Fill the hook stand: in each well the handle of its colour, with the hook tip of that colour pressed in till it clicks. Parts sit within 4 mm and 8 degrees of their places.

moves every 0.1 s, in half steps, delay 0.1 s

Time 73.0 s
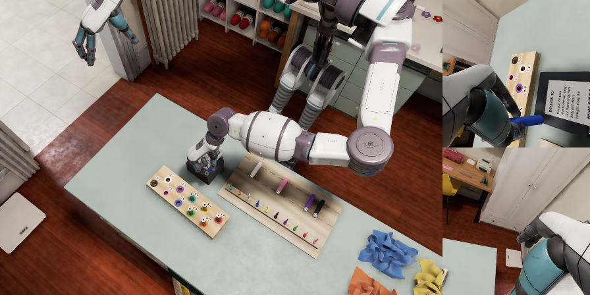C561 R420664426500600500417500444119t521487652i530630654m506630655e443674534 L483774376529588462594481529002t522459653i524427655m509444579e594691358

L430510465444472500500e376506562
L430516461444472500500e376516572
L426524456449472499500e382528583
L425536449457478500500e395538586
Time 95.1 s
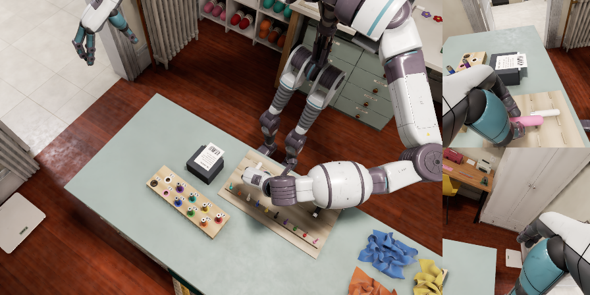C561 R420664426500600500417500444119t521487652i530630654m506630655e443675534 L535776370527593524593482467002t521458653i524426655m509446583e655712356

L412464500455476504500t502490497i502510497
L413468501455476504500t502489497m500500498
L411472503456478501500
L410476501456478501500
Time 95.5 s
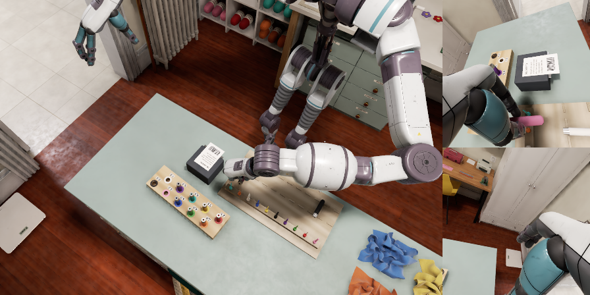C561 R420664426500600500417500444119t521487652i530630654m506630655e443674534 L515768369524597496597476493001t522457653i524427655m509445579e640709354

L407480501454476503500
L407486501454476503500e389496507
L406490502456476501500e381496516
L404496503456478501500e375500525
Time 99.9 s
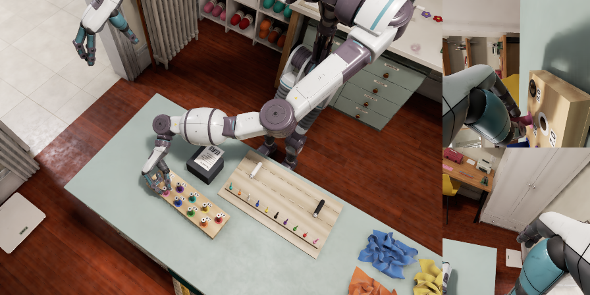C561 R420664426500600500417500444119t521487652i530630654m506630655e443675534 L444795368542559431583505555004t523459654i524425655m509445584e551723404

Lt500503500i499496500
Lt499506500i499494500m500500502
Lt499508500i499493500m500502505
Lm500501506
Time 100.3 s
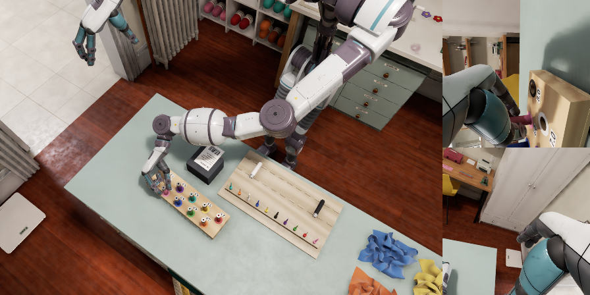C561 R420664426500600500417500444119t521487652i530630654m506630655e443675534 L444795367542559431583505555012t522465654i523419655m509445586e551723404

Lm500500506
Lt500500499m500500503
L498498501m500500503
L495490509i500501500
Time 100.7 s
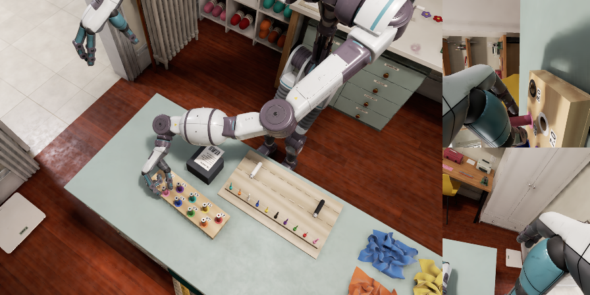C561 R420664426500600500417500444119t521487652i530630654m506630655e443675534 L444795368542559431583505555015t522467653i523416655m509446592e551723404

L490482520502500499500
L491472535
L501464544506502501500e504482482
L529460551513506500500e533484447
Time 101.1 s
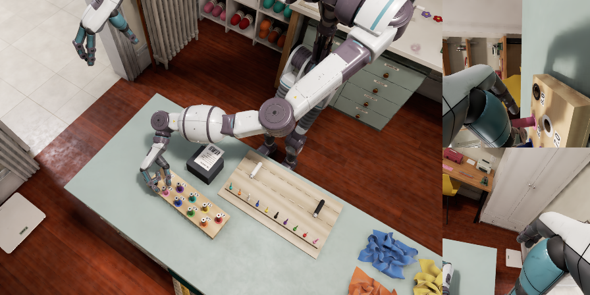C561 R420664426500600500417500444119t521487652i530630654m506630655e443675534 L443791373542559431584505555015t522467653i523417655m509446593e550721403

L557460547522512499500t500499500i501504499e561488418
L578466539530516497500t500496500i501505499e585496404
L586470530538518496500i500504500e600498403
L587476521543520497500t500501500i500499500e607500410
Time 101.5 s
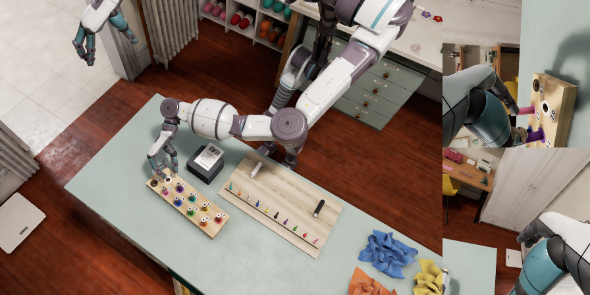C561 R420664425500600500417500444119t521487652i530630654m506630655e443675534 L457783383534572440590494544010t522464653i523421655m509446593e567719384

L583482519546522497500t499498499i500503499m500500499e610502420
L582486515548524496500t499500500i500501500m499500500e613504431
L583488512548524496500e612504439
L584490508549524498500t500497500i500503500m500500499e614502448
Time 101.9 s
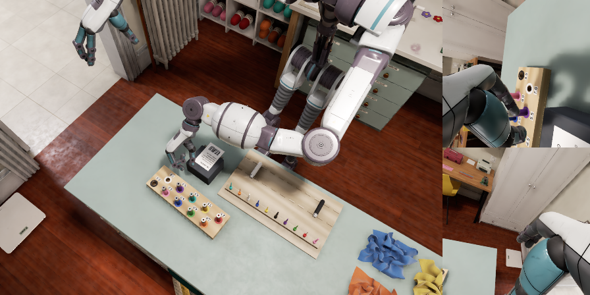C561 R420664426500600500417500444119t521487652i530630654m506630655e443675535 L471781388527586457595483526009t521464653i523422655m508446592e589720369

L584494508549524498500t501492498i501508498m500501496
L585494505549524498500t500500501i500499500m500500501
L585500505548524496500t500502501
L582504502548524496500m500499502
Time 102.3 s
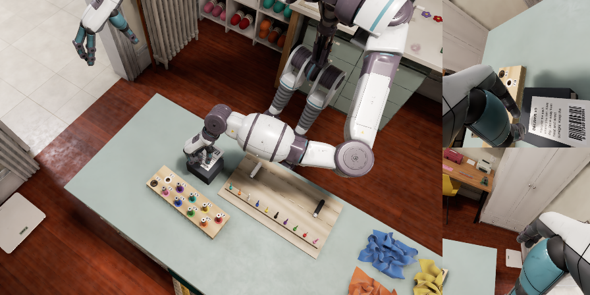C561 R420664426500600500417500444119t521487652i530630654m506630655e443675535 L488780391523596483597477502004t521461653i524425654m508446592e612720361

L581506501549524498500
L582508498550524497500
L582514498550526497500
L580518496549526498500
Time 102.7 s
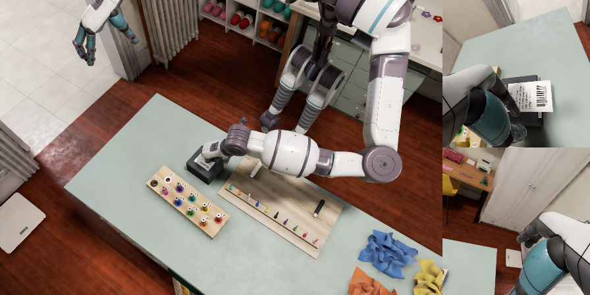C561 R420664426500600500417500444119t521487652i530630654m506630655e443674535 L505781392524596511595479477008t521462653i524422655m508446593e630722359

L581522494549524498500
L584528491546522497500
L587538491542520498500
L588550490533518497500e548522513
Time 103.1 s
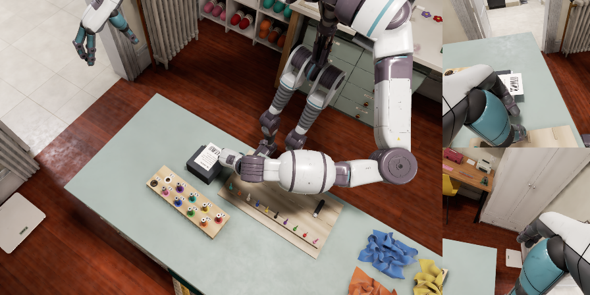C561 R420664426500600500417500444119t521487652i530630654m506630655e443674535 L522786393529589536589489456008t521462653i524422655m508446593e643727362

L581556488526514498500e541518511
L560554489516508498500
L532544493
L512524496
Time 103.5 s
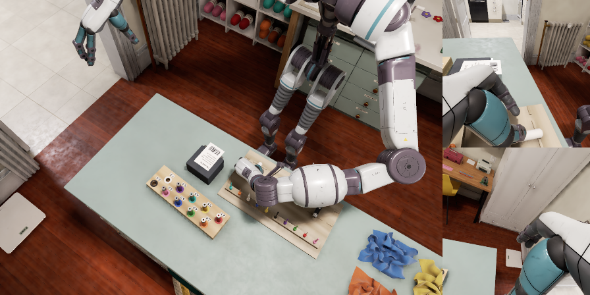C561 R420664425500600500417500444119t521487652i530630654m506630655e443675534 L537796391532582547585496448008t521462653i524422655m508446593e649731364

hold
L501502502
hold
hold
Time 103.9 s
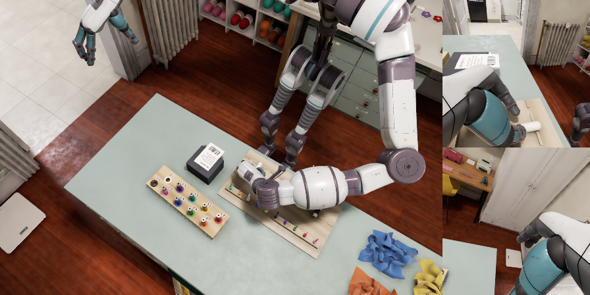C561 R420664426500600500417500444119t521487652i530630654m506630655e443675534 L538798391533582547585496447008t521462653i524422655m508446593e649731364

L500502500
L501510502
L502520503
L504526502502498499500
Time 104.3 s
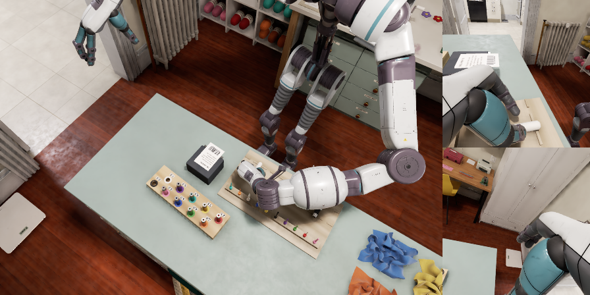C561 R420664426500600500417500444119t521487652i530630654m506630655e443675534 L538800391533582547585496447008t521462653i524422655m508446593e649732365

L502528499
L499526498
L498520501t500498500i500501500
L500512500t500494500i500504500
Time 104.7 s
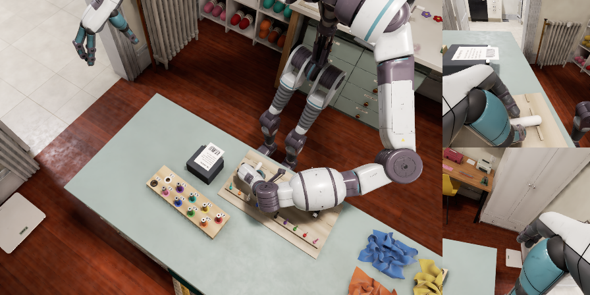C561 R420664426500600500417500444119t521487652i530630654m506630655e443675534 L539805391533581548585496448008t521462653i524422655m508446593e649734366

L500506500
Lt500495500i501504500
Lt499498499i500501499
Lt500494498i501505498m500500498
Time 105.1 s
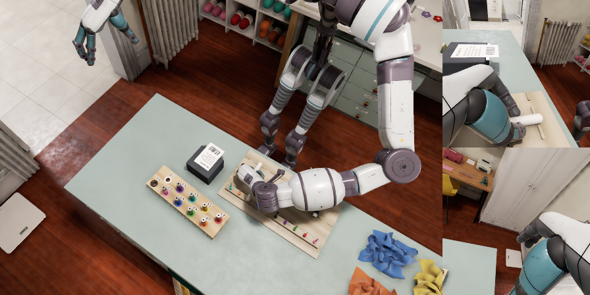C561 R420664426500600500417500444119t521487652i530630654m506630655e443675534 L539806391533582547585496448003t522459654i524425655m508446593e649734366

Lt500491497i501508498m500501496
L500500500t500490497i501508498
L500480500m500500496
L494456499498500501500t500492498i501506498m500500496
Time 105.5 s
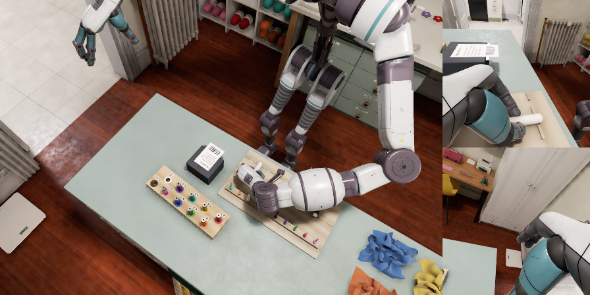C561 R420664426500600500417500444119t521487652i530630654m506630655e443675534 L539805392533582548585496448001t521457653i524426655m508446588e649734366

L474432495496498501500t501496499i501504499m500500496
L452424497490496500500t501497499i500503499m500500496e474466479
L434424496480488500500t501496499
L425432494468482502500m500499499
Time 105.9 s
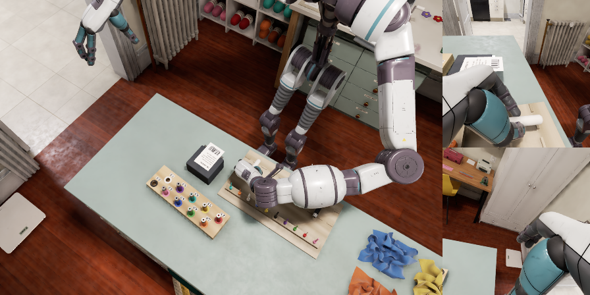C561 R420664426500600500417500444119t521487652i530630654m506630655e443674534 L532792390532584544587493450002t521458653i524426654m509446584e645728362

L425446497460478500500
L428454498456476501500t501494499i501504499m500499499
L429462499451474502500i501506499
L429468499450472503500t501493498m500500497
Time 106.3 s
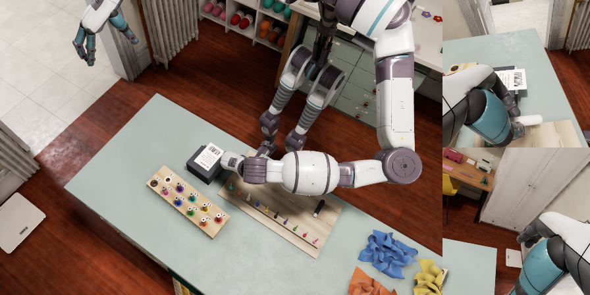C561 R420664426500600500417500444119t521487652i530630654m506630655e443674534 L514781388526595519594480472002t521457653i524425655m509445582e637720358

L426472502450472503500t502492498i501508498m500500497
L424476500450474503500t502491497i501508497
L423482501450474503500
L422488500450474503500t501490497i501509497m500499499
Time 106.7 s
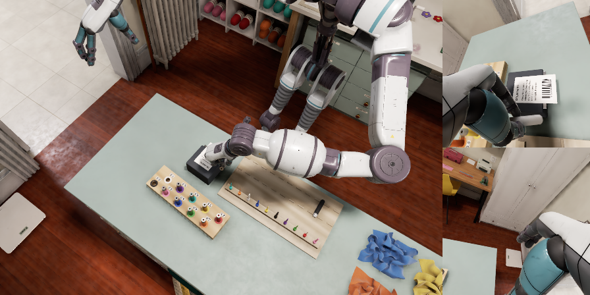C561 R420664426500600500417500444119t521487652i530630654m506630655e443674534 L501776387524597494597476495001t522457653i524426655m509445580e621717358

L422492500448474502500t501491498i501509498e389492520
L419494499448472502500e381490529
L419500499448472502500
L418504502448474502500
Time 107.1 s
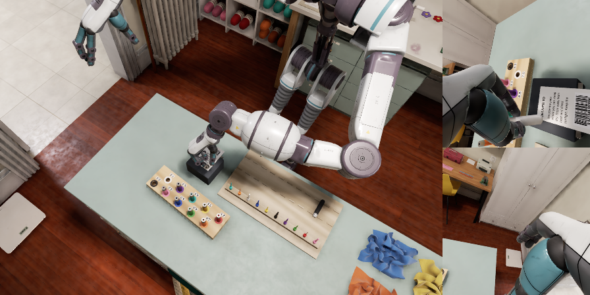C561 R420664426500600500417500444119t521487652i530630654m506630655e443674534 L484774385527590466596480522002t522457653i524426655m509444579e597716364

L420510501448474502500
L417516501450474501500
L413524499452476499500
L408528498454478500500e376502598
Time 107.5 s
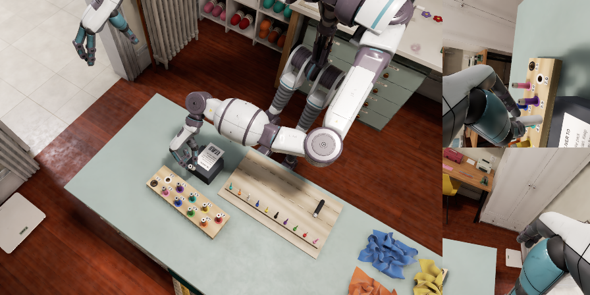C561 R420664426500600500417500444119t521487652i530630654m506630655e443674534 L468775384535575443589492545002t522457653i524426655m509444579e572717379

L404536496463482501500e385502603
L405542495473488501500
L429542496
L458536497
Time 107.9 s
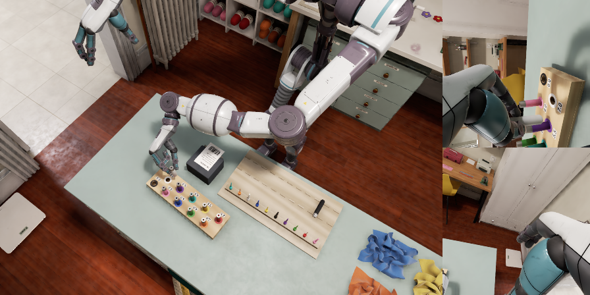C561 R420664426500600500417500444119t521487652i530630654m506630655e443675534 L449782383543560433583503556001t522457653i524426655m509444579e551718400

L485520497
L499510498498502501500
L503504498t502492498i501507498
Lt502495499i501505499
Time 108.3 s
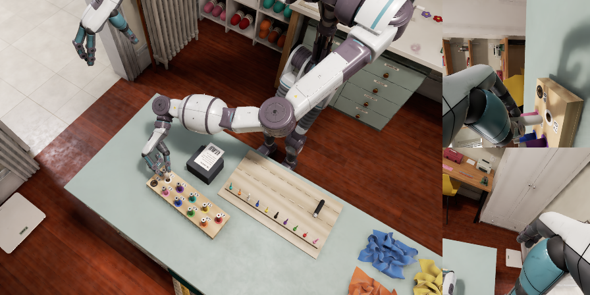C561 R421664425500600500417500444119t521487652i530630654m506630655e443675534 L445785382542559431583505555002t522457653i524426655m509444579e550719402

Lt501496499i500504499m500501502
Lm500501503
Lm500501504
hold
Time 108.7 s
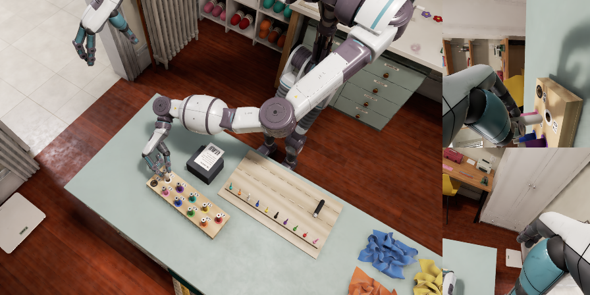C561 R420664426500600500417500444119t521487652i530630654m506630655e443675534 L445785382542559431583505555002t523457653i524425655m509445581e550719402

hold
L501506502501500502500
L501512502501500504500
L501514502501500504500
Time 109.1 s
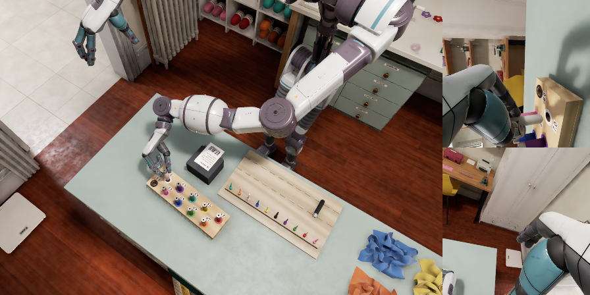C561 R420664426500600500417500444119t521487652i530630654m506630655e443675534 L445786382541560432583506555001t523457653i524425655m509445583e551720402

L500514500
L499514498
L500514500
L500508500e505512504
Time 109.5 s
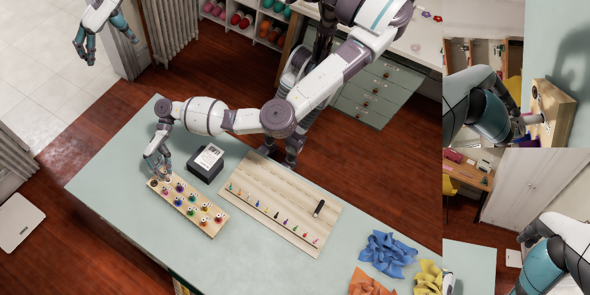C561 R420664426500600500417500444119t521487652i530630654m506630655e443675534 L445789382541561432583506555001t523457653i524425655m509445583e551722403

hold
L502502499
hold
L500502500
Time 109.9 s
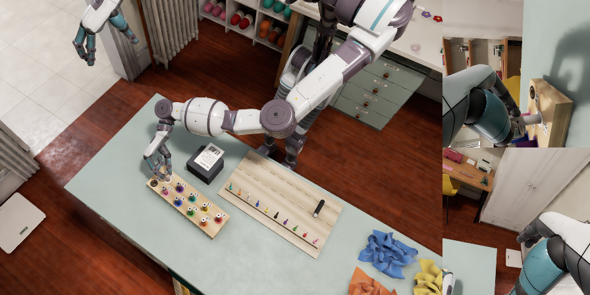C561 R420664426500600500417500444119t521487652i530630654m506630655e443675534 L445790382541561432583506555001t523457653i524425655m509445583e551723403

L500508500
L500516500
L500520500
L500520500
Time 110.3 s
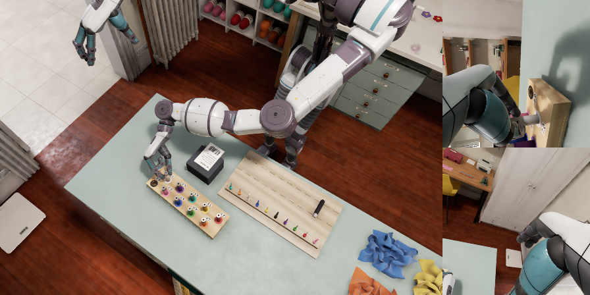C561 R420664426500600500417500444119t521487652i530630654m506630655e443675534 L445793382541561432583506555001t523457653i524425655m509445583e551724404

L500516500
L500512500t500497499i501503499
L500506503t500499500i500501500
Lt500501500i500499500
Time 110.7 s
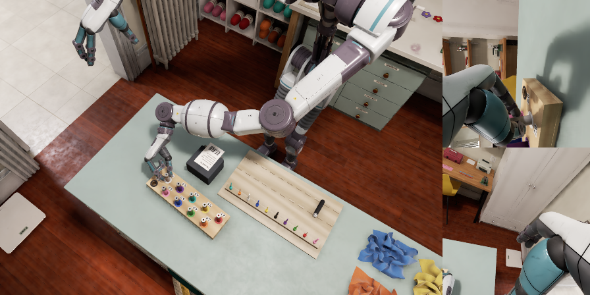C561 R420664426500600500417500444119t521487652i530630654m506630655e443675534 L445795382541560432583506555002t522457653i524425655m509445583e551725406

hold
Li500499500
Lt501501500i500499500
Lt500503500i499497500
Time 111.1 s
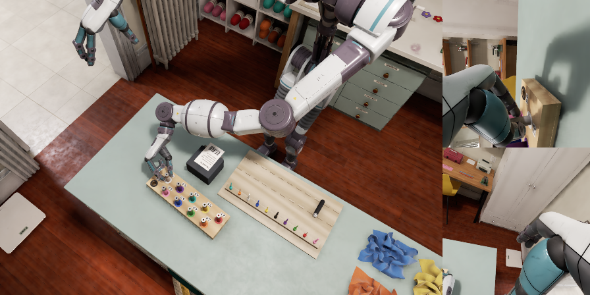C561 R420664426500600500417500444119t521487652i530630654m506630655e443675534 L445795382541561432583506555004t522459653i524424655m509445583e551725406

Lt500507500i499494500m500500502
Lt499508500i499493500m500501506
Lm500501506
Lm500500506
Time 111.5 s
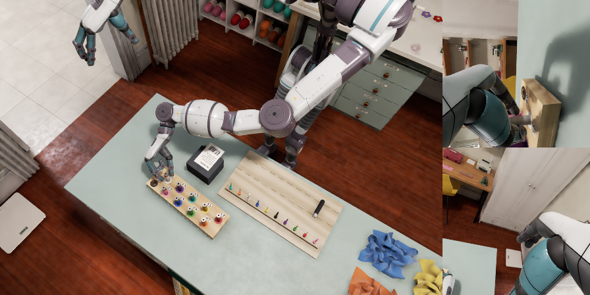C561 R420664426500600500417500444119t521487652i530630654m506630655e443675534 L445795382541561432583506555013t522466654i523418655m509446587e551725406

Lm500500503
L495494506m500500503
L489486516
L489474529
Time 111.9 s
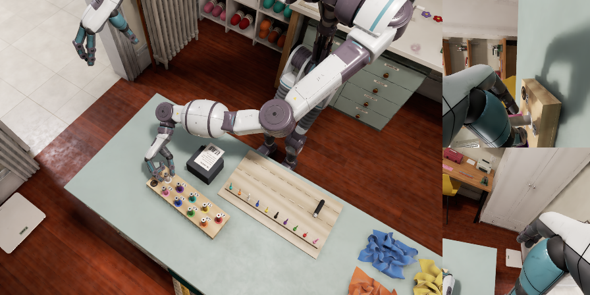C561 R420664425500600500417500444119t521487652i530630654m506630655e443675534 L445794383541561432583506555016t522467653i523416655m509446592e550725406

L493464540503500500500
L514458542504502499500
L541458534504504499500t500499500i500502500e529488452
L574464521510506500500t500495500i501506500e557492423
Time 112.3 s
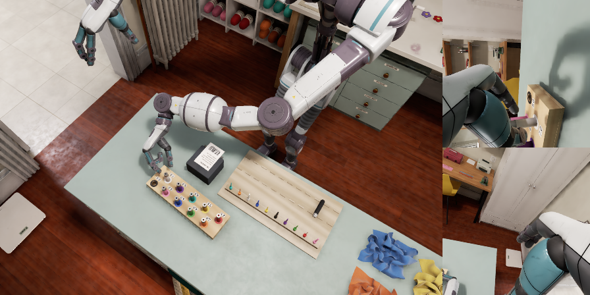C561 R420664426500600500417500444119t521487652i530630654m506630655e443675534 L445787391540562432584505554016t522467653i523416655m509446593e552723402

L601468510517508499500t500496499i501505499e585500404
L618476500523510497500t500492498i501508498m500500497e606506398
L621484493528512496500t500498500i500501500m500499500e617506403
L614486488530514497500t500499500i500502500e623502411
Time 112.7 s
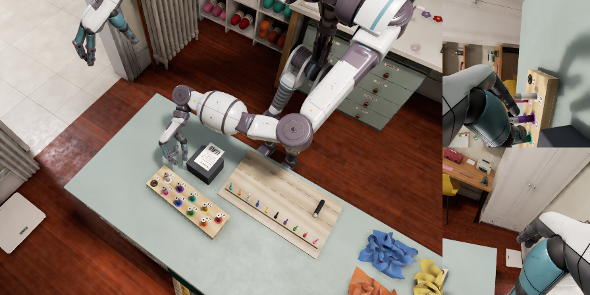C561 R420664425500600500417500444119t521487652i530630654m506630655e443675534 L466782394534570438588499547005t522461652i524424654m509446591e573723382

L611490483533518497500t500497499i500504499m500500498e629500419
L608492480535518496500t500501500i500499500m500500501e635496426
L609496477538518496500e640492436
L607496476538518496500
